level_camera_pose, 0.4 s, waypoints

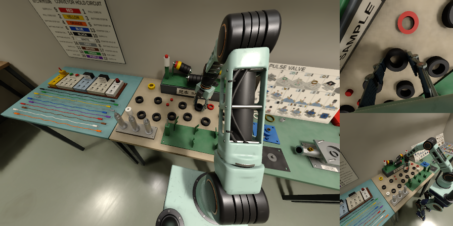R 207 622 518, 0 100 0, 67 0 -74, 58. Base. Camera 657, 0 80 59, 100 0 0
R552656380500600500567500426058 B500500500

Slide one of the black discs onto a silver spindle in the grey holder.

R520634371500600500567500426049
